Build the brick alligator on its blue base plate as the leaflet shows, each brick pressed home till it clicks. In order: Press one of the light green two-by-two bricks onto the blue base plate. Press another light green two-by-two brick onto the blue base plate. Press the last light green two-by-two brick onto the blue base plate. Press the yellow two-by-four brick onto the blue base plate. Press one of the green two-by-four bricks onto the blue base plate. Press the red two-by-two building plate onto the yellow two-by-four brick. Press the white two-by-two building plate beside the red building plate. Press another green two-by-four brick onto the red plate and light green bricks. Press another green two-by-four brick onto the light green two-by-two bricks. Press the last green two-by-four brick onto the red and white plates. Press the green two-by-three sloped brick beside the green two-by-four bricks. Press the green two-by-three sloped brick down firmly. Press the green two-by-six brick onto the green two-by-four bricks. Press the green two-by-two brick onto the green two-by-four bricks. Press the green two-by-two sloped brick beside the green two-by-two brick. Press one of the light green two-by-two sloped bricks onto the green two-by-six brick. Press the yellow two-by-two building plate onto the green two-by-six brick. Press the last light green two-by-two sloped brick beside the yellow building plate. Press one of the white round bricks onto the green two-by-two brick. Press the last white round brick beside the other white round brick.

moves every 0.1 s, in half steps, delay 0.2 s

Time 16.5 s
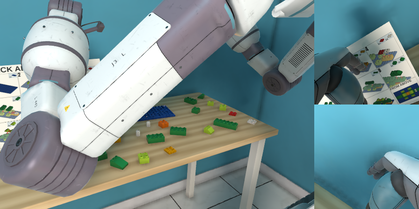C521 R550546567501600500447500585119t521486652i530630654m506630655e632564494 L425557457500600501553500415119t521514652i530370654m506370654e457555333

hold
R500488500 L498490501e497488497
R499466503503500501500e503470501 L499468503503500501500e492464494
R499442503e504446501 L497444503e491440490
R500432500503500501500e506434498 L498436501503500501500e491428490
R499434498e505432496 L500436500e492428490
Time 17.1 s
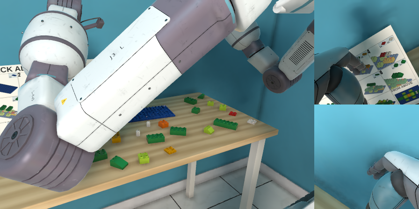C521 R549541568500600501447499585119t521486652i530630654m506630655e632562494 L425552457500600502553502415119t521514652i530370654m506370654e456552333

R499450498500500500500e508438491 L502448499e499436490
R500462500e510444484 L502462499e503442491
R502484499497500499500e513450477 L501480497e509450489
R501506497e512466473 L503504495497500499500e512462486
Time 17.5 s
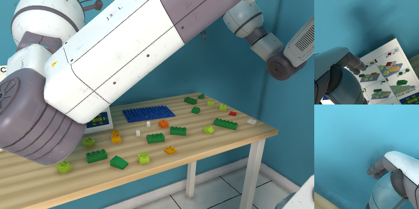C521 R549528568500600502447498585119t521486652i530630654m506630655e633548494 L425540457499600503553503415119t521514652i530370654m506370654e454537331

R501520497497500499500e510488480 L503516495497500497500
R499520498497500499500 L501516497
hold
L499492503501500502500
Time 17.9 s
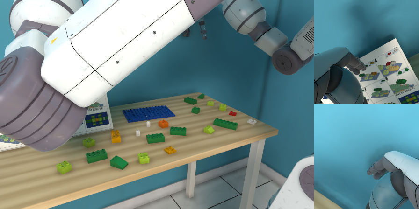C521 R550529567501600500447500585119t521486652i530630654m506630655e635541489 L425540456501600501553500415119t521514652i530370654m506370654e456530329

hold
R502496499 B499502500
B496507500
B492515500
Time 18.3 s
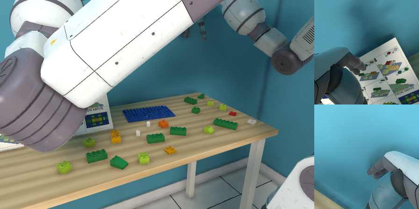C521 R550529568501600500447500585119t521486652i530630654m506630655e635541489 L425540457500600501553500415119t521514652i530370654m506370654e456530329

B488522500
B485528500
B483532500
B481535500
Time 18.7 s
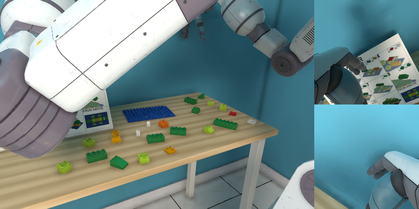C521 R546529562500600500447501585119t521486652i530630654m506630655e632541484 L422540451500600500553500415119t521514652i530370654m506370654e453530324

B481536499
B482534499
B483531500
B486526500
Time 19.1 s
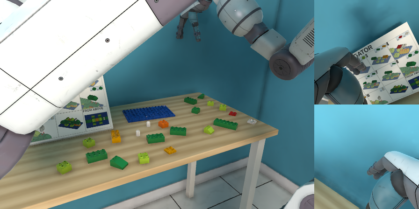C521 R538529547501600500447500585119t521486652i530630654m506630655e624541470 L414540436500600501553501415119t521514652i530370654m506370654e445530310

B489520500
B493513500
L502500506
hold
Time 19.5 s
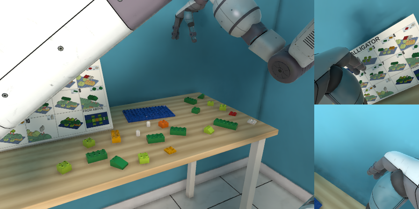C521 R533528537501600500447500585119t521486652i530630654m506630655e618541459 L408540426500600501553501415119t521514652i530370654m506370654e439530299

hold
hold
hold
hold
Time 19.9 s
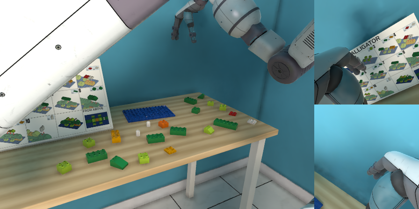C521 R532529537501600500447500585119t521486652i530630654m506630655e617541458 L408540426500600501553501415119t521514652i530370654m506370654e438530298

hold
hold
hold
hold
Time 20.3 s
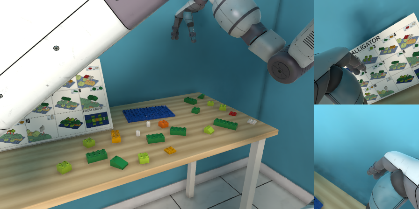C521 R532529536501600500447500585119t521486652i530630654m506630655e617541458 L407540425500600501553501415119t521514652i530370654m506370654e438530298

hold
R481508481500498500500t500503501i500497501m500497500 L486468490
R462518460t500506501i500493501m500493500 L473436482
R442528437500496500500t500509501i500490501m500490500 L463414478
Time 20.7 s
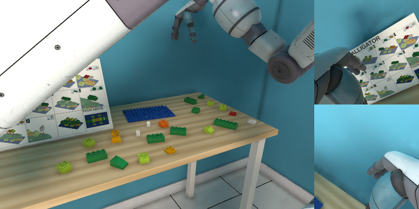C521 R532529536501600500447500585119t521486652i530630654m506630655e617541458 L407540426500600501553500415119t521514652i530370654m506370654e438530298

R431534426502494499500t500510500i500490500m500489500 L463418478
R425540417500494500500t500510500i500491500m500489500 L464420480
R423538418501494502500t500511500i500491500m500490500 L467424481
R423538420501494502500t500511500i500490500m500490500 L479450488
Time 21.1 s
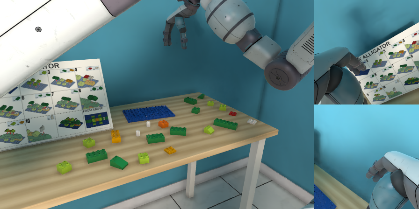C521 R520535523501600501444500583099t522498653i530617655m506618654e613545453 L400523421500600501553501415119t521514652i530370654m506370654e433523298

R423540420500494500500t500511500i500490500m500489500 L492482494
R423540418500494500500t500511500i500490500m500489500e468522466
R423540418501494502500t500511500i500490500m500489500e487508485
R425542419501494502500t500510500i500489500m500490500e494504494
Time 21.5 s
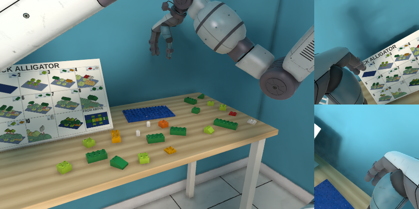C521 R504543507500600501441499581073t521511653i530604655m506604654e606551445 L397515419500600501553500415119t521514652i530370654m506370654e429518298

R426542421501494502500t500507500i500495500m500495500e493494504
R425546419501494502500t500502500i500496500m500497500e485498499 L503500501
R426544421501494502500t500497500m500499500e484492507
R425544419499494503500t500502499i500495499m500498499e482486514
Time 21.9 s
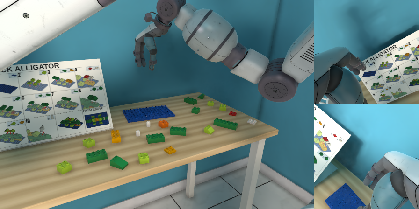C521 R488552490500600502438498578051t522523653i530594655m506594654e602552443 L397515419500600501553500415119t521514652i530370654m506370654e429518298

R426544421498494501500t500501500i500500499m500499500e475484514
R426546421501494502500t500502500i500499500e463498491
R426548421501494502500i500502500e454512469
R428550421499494503500t500501500e450516457
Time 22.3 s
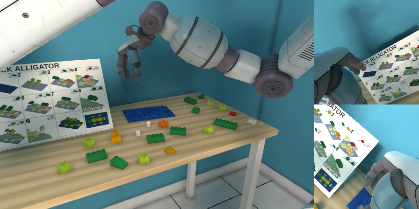C521 R473561473499600502435498576049t522523653i530591654m506592654e598550445 L397515419500600501553501415119t521514652i530370654m506370654e429518299

R426548421501492502500i500501500e450512457
R428552422501494502500e452512455
R431558424501494502500e452512455
R431562426501494502500
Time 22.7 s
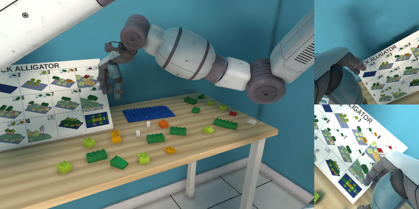C521 R460570459499600502432497573048t522523653i530592654m506592654e588552437 L397515419500600501553501415119t521514652i530370654m506370654e429517299

R435564431501494502500
R445566440501494502500
R455564454e476498485
R475556475501496502500e490488514
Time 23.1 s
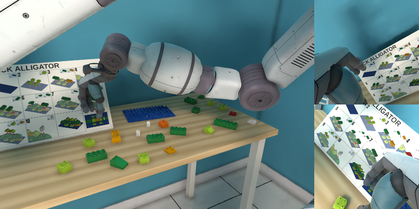C521 R445583444498600502429497570048t522524653i530592654m506592654e578554428 L397515419500600501553501415119t521514652i530370654m506370654e429518299

R489544493e501490516
R501528502e506498506
R502512499
hold
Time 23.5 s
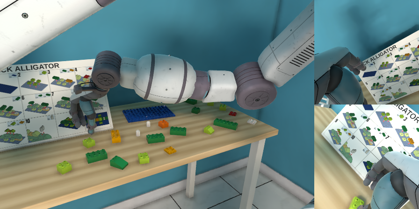C521 R439595437498600503427496568048t522524653i530592654m506592654e574553427 L397515419500600501553501415119t521514652i530370654m506370654e429518299

R500500500
hold
hold
R501500502
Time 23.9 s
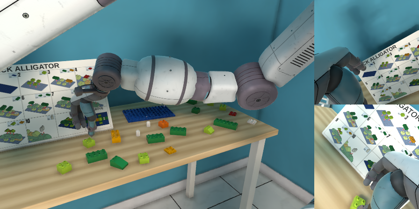C521 R439596437497600503427496568048t522524653i530592654m506592654e575553427 L397515419500600501553501415119t521514652i530370654m506370654e429518299

hold
R501516502500502500500
R501548502500504500500
R503562501
R503546501
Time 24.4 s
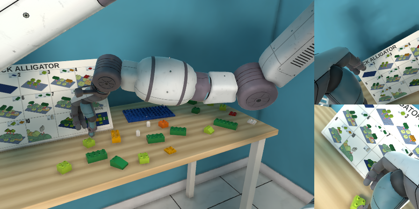C521 R439598437497600503428496569048t522524653i530592654m506592654e575553427 L397515419500600501553501415119t521514652i530370654m506370654e429518299

R499522503
R500514500
hold
hold
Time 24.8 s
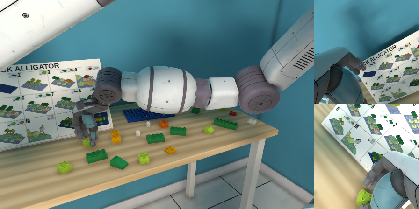C521 R439606438497600503428496569048t522524653i530592654m506592654e575555424 L397515419500600501553501415119t521514652i530370654m506370654e429518299

R500500500
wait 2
Rt500503500i500497500m500497500
Rt500507500i500494500m500493500
Rt500509500i500491500m500490500
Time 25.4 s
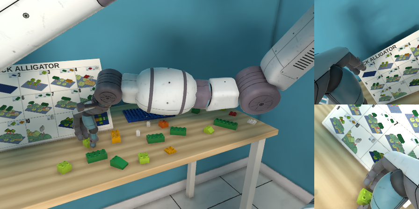C521 R440607437497600503428496569048t522524653i530592654m506592654e576555423 L397515419500600501553501415119t521514652i530370654m506370654e429518299

Rt500511500i500490500m500489500
Rt500510500i500489500m500495500
Rt500501500i500495500m500499500
Rt500508497i500495498m500496498
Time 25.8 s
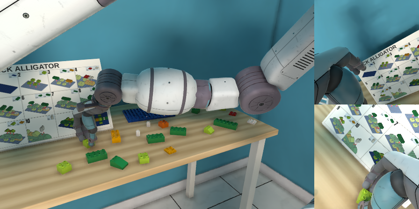C521 R440607437497600503428496569028t522533653i530582655m506581655e576555423 L397515419500600501553501415119t521514652i530370654m506370654e429518299

Rt502520494i500488496m500492497
Rt503530490i500483494m500490496
hold
R501486502t503529490i499481493m501489496
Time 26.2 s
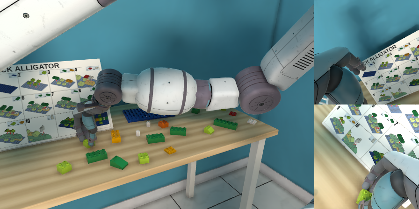C521 R440607437497600503428496569026t522534653i530580654m506580654e576555423 L397515419500600501553501415119t521514652i530370654m506370654e429518299

R501462502500502500500e501494515
R518448517500504500500i499481494e514494523
R549454541500510500500e539500529
R575468562500514500500e563506532
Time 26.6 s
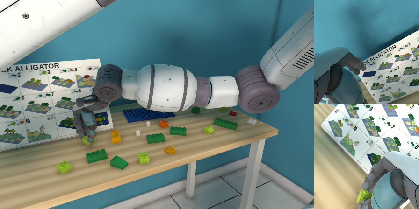C521 R440602438497600503429496570025t522535653i529580654m506580654e576555424 L397515419500600501553501415119t521514652i530370654m506370654e429518299

R586478571500514500500e571508531
R586486575499514498500e571506531
R582490578499514498500t502523492i500484495m500490497e569502530
R579494580499516498500t501509498e566500529
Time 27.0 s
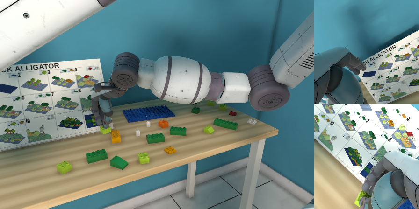C521 R455596450497600504435495576000t523552648i529568651m507573652e587556431 L397515419500600501553501415119t521514652i530370654m506370654e429518298

R576492585500516500500t498484506i501509503m499507504e562496528
R558494567500512500500t499486506i501508503
R528498535t499488504
Ri500502501
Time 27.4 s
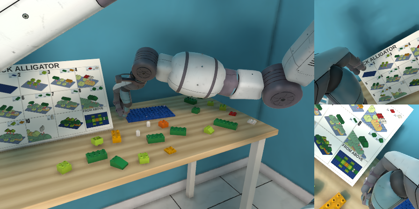C521 R471594467497600503444496583004t522548651i530572653m506572653e600556437 L397515419500600501553501415119t521514652i530370654m506370654e429518298

R497502499
hold
R500500500
hold
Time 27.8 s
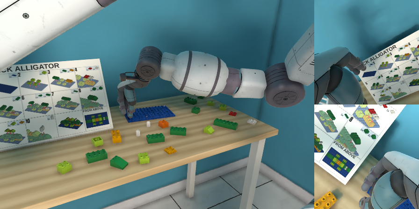C521 R473594469497600503445496583015t522541653i530576655m506576654e603555438 L397515419500600501553501415119t521514652i530370654m506370654e429518299

R500490500t500497500i500503500m500503500
R497470497t500493500i500506500m500506500
R486456483t500490500i500509500m500509500
R462464456t500489500i500510500m500510500
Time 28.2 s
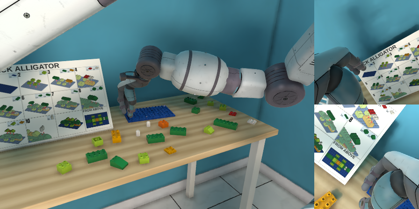C521 R473593469498600504445496583019t521539653i530578655m506578654e603555438 L397515419500600501553501415119t521514652i530370654m506370654e429518299

R442482431t500489500i500510500m500510500e438502476
R429496418t500493500e428504467
R426506417e428504460
R430518415e430504453
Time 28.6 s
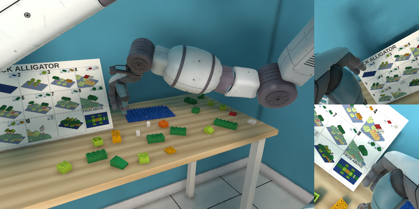C521 R465587459497600503445496583044t521526653i530590655m506590654e596555436 L397515419500600501553501415119t521514652i530370654m506370654e429518299

R437528424e438502453
R448538437e450504457
R462542454500502500500e468504466
R482542476
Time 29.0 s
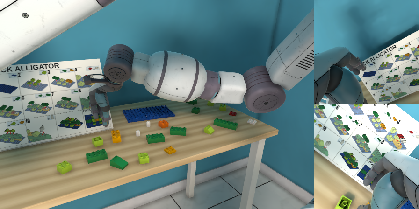C521 R451591443498600503445496583048t521524653i530592655m506592654e582556427 L397515419500600501553501415119t521514652i530370654m506370654e429518299

R491530492
R500520500
hold
R500502500
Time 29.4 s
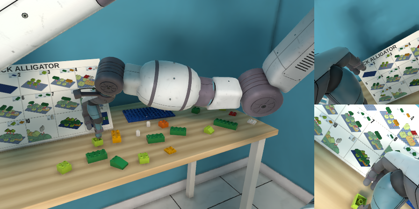C521 R447598438498600503446496584048t521524653i530592655m506592654e577557422 L397515419500600501553501415119t521514652i530370654m506370654e429518299

hold
hold
hold
Rt500499500i500501500
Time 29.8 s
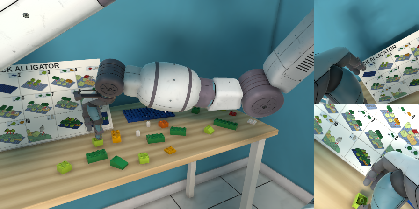C521 R447599438498600503446496584048t521524653i530592655m506592654e577557422 L397515419500600501553501415119t521514652i530370654m506370654e429518299

Rt500493502i499509502m500492496
Rt500481502i496519502m501474479
Rt500470500i493529499m502464455
Rt501475498i493527496m502476454
Rt501481496m502491465
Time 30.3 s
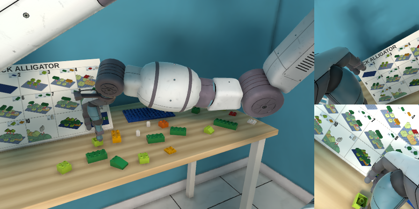C521 R447599438498600503446496584055t521515655i528602657m506580647e577557422 L397515419500600501553501415119t521514652i530370654m506370654e429518299

Rt500491498m501499484
Rm501499492
Ri500501500
R500498500t500506502i500492502
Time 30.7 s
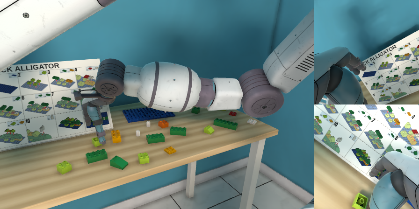C521 R447599438498600503446496584085t521486652i522629653m509555596e577557422 L397515419500600501553501415119t521514652i530370654m506370654e429518299

R497490497505500490500t500509501i500488502e477480520
R492484494512500479500t500512501i500486501e449458538
R483484493517500469500t500511500i500489500e424438546
R480494490518502465500t500510500i500490500e411428537
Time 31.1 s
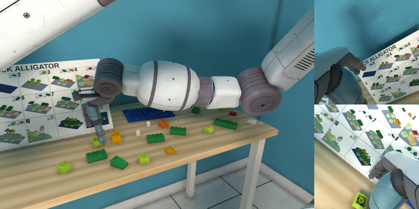C521 R447598438502600506445496584073t522494653i522619655m509554593e576556423 L397515419500600501553501415119t521514652i530370654m506370654e429518299

R479500488520502464500t500510500i500490500e404422527
R479502488520502464500t500511500i500490500e401420513
R482508489518500465500t500511500i500490500e403422498
R485512492518500465500t500510500i500489500e412436476
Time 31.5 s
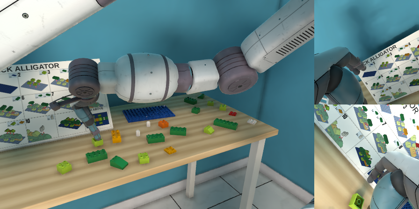C521 R444597436525595519445497584052t522507653i522605655m509554593e559542430 L397515419500600501553501415119t521514652i530370654m506370654e429518299

R488516496514502472500t500510500i500495500e433460463
R494522496510502480500t500508500i500495500
R499516498505500490500t500505499i500492499m500500499
Rt500498500i500499500
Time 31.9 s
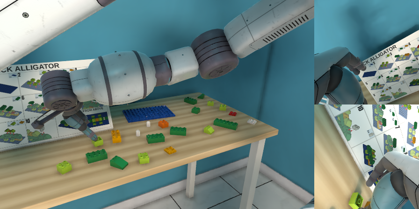C521 R442599435546584529446500584034t522520653i522595655m509554593e542529426 L397515419500600501553500415119t521514652i530370654m506370654e429517299

R500500500t500501500i500501500
R500502500m499500500
hold
hold
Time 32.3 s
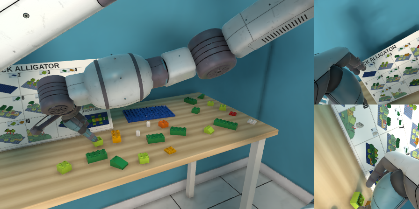C521 R442601435548582531446500584031t521522653i522592655m509554592e539529424 L397515419500600501553501415119t521514652i530370654m506370654e429518299

hold
hold
R505512503
R509524503
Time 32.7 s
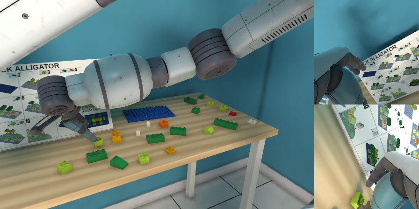C521 R442601435548582531446500584030t522524653i522592655m508554592e539529424 L397515419500600501553501415119t521514652i530370654m506370654e429518299

R515532508
R514528510
R514526512
R513522508
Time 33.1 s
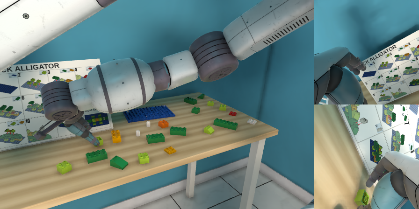C521 R444605436548582531446500584030t522524653i522592655m508554592e540531423 L397515419500600501553501415119t521514652i530370654m506370654e429518299

R511516507
R505508503
R503504501
hold
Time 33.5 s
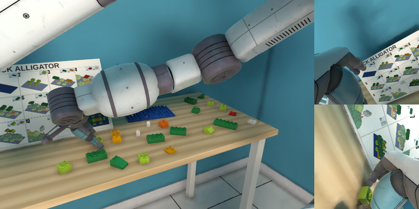C521 R446609438548582531446500584030t522524653i522592655m508554592e543532424 L397515419500600501553501415119t521514652i530370654m506370654e429518299

hold
Rt500504500i500497500
Rt500505500i500495500
Rt500505500
Rt500504500i500495500
Rt500504500i500495500
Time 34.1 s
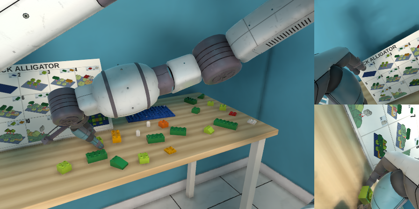C521 R446610438548582531446500584027t521525653i522591655m508554592e543533424 L397515419500600501553501415119t521514652i530370654m506370654e429518299

Rt500504500i500495500
Rt500504500i501494500
Rt500504500i501494500
Rt500504500i501493500
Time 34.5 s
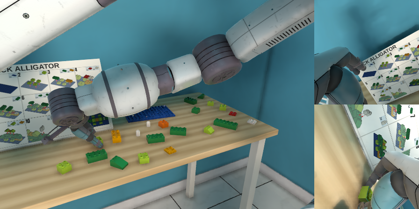C521 R446610438548582531446500584019t521531653i522587655m508554592e543533424 L397515419500600501553501415119t521514652i530370654m506370654e429518299

Rt500504500i501493500
Rt500502499i501494498
Rt501509498i502488497m500500498
Rt502516496i503483495m501500496
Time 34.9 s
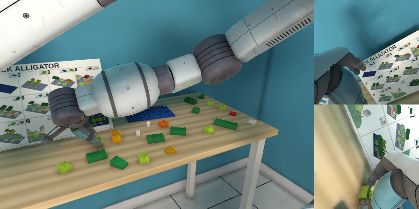C521 R446609438548582531446500584015t521534653i522584656m508554592e543533424 L397515419500600501553501415119t521514652i530370654m506370654e429518299

Rt502518495i503482495
R500500500i503481495m500500496
R500494500m500500496
R500482500m500500496
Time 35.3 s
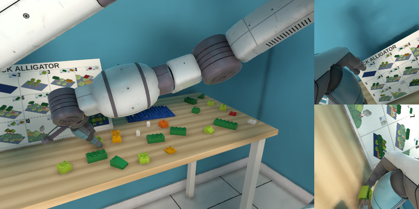C521 R446609438548582531446500584012t521536653i523582655m509554589e543533424 L397515419500600501553501415119t521514652i530370654m506370654e429518299

R500468500499500503500t501512497i502487497m500500496
R500468500495502510500t501508498i501492498m500500496
R503480503486504521500m500500496e536506539
R504490505480504530500t501510498i501489498m500500497e549510547
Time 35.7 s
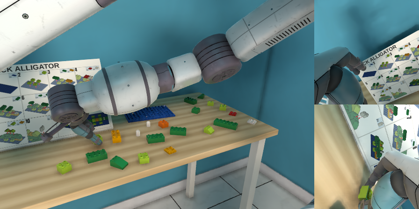C521 R446606438547583531445500584013t521535653i523581655m509555584e544532426 L397515419500600501553501415119t521514652i530370654m506370654e429518299

R502492508479506532500t501509498i501490498m500501497e551504553
R499494504479506532500t501508498i501491498e547498554
R499496503479506532500t501510498i501490497e545494555
R499498503481506533500t501512497i502488496e551500546
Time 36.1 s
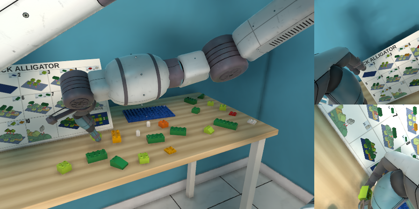C521 R446603438532593520448500585013t521535653i523582655m509555579e553534435 L397515419500600501553501415119t521514652i530370654m506370654e429518298

R499498504481506533500t502514496i502486496
R501502504480506534500t502516496i502485496
R501502504480506534500t502518496i503483496
R499502504482506535500t502518495i503482495e563528513
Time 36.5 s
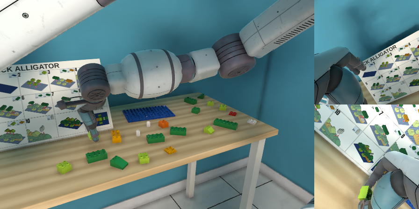C521 R444603438510599506452499588014t521535653i523581655m509556578e563534444 L397515419500600501553501415119t521514652i530370654m506370654e429518298

R499504503482506535500
R501506502482506535500
R501506502482506535500
R501506502485508537500e559530495
